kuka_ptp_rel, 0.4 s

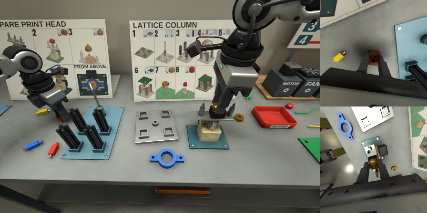R joints 127 30 -117 107 -62 76 154, 402 -108 144, 0 0 -100, 100 3 0, 26. L joints 90 73 -96 99 89 -83 3, 422 398 20, 0 0 -100, -38 -92 0, 26. Torso joints 371. Base. Head 7 43. Camera 122 10 388, 72 9 -69, 12 -99 0

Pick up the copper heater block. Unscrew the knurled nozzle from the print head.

R: PTP_REL {A1 -5.74, A2 2.29, A3 7.34, A4 0.06, A5 -4.41, A6 5.05, A7 -45.68}
R: GRIP(0.1)
L: PTP_REL {A1 0.01, A2 0.03, A3 0.00, A4 0.05, A5 -0.01, A6 0.01, A7 0.01}
L: GRIP(0.0)
